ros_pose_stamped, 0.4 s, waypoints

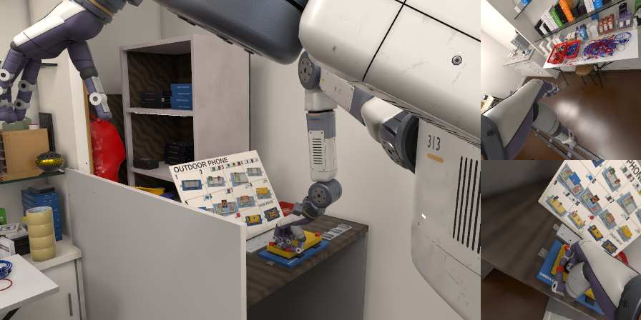R 232 -603 848, 0 0 -100, 72 -69 0, 6, tips 18 30 107, 19 59 108, 7 43 74, -10 40 66, -22 39 59. L 618 -93 1285, 0 0 -100, -100 0 0, 96, tips 15 12 123, 21 -106 124, 4 -106 125, -13 -107 122, -28 -104 102. Base. Camera 383 410 1311, -1 -98 -18, -100 1 -1
right_pose: {position: {x: 0.2319, y: -0.6031, z: 0.8476}, orientation: {x: 0.919, y: 0.394, z: -0.001, w: 0.000}}
right_gripper: {position: 0.0060}
right_thumb: {thumb_x: 0.0177, thumb_y: 0.0300, thumb_z: 0.1067}
right_index: {index_x: 0.0186, index_y: 0.0589, index_z: 0.1083}
right_middle: {middle_x: 0.0065, middle_y: 0.0432, middle_z: 0.0745}
right_ring: {ring_x: -0.0097, ring_y: 0.0400, ring_z: 0.0657}
right_little: {little_x: -0.0216, little_y: 0.0394, little_z: 0.0593}
left_pose: {position: {x: 0.6178, y: -0.0926, z: 1.2852}, orientation: {x: 0.707, y: -0.707, z: 0.000, w: 0.000}}
left_gripper: {position: 0.0960}
left_thumb: {thumb_x: 0.0150, thumb_y: 0.0120, thumb_z: 0.1231}
left_index: {index_x: 0.0211, index_y: -0.1056, index_z: 0.1242}
left_middle: {middle_x: 0.0040, middle_y: -0.1062, middle_z: 0.1253}
left_ring: {ring_x: -0.0126, ring_y: -0.1069, ring_z: 0.1215}
left_little: {little_x: -0.0282, little_y: -0.1044, little_z: 0.1022}
base: {forward: 0.0000, left: 0.0000, turn_left: 0.000}

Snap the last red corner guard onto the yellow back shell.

right_pose: {position: {x: 0.2321, y: -0.6028, z: 0.8474}, orientation: {x: 0.919, y: 0.394, z: -0.001, w: 0.000}}
right_gripper: {position: 0.0000}
right_thumb: {thumb_x: 0.0176, thumb_y: 0.0373, thumb_z: 0.1035}
right_index: {index_x: 0.0194, index_y: 0.0520, index_z: 0.1041}
right_middle: {middle_x: 0.0065, middle_y: 0.0432, middle_z: 0.0715}
right_ring: {ring_x: -0.0097, ring_y: 0.0400, ring_z: 0.0627}
right_little: {little_x: -0.0206, little_y: 0.0394, little_z: 0.0573}
left_pose: {position: {x: 0.6180, y: -0.0928, z: 1.2850}, orientation: {x: 0.707, y: -0.707, z: 0.000, w: 0.000}}
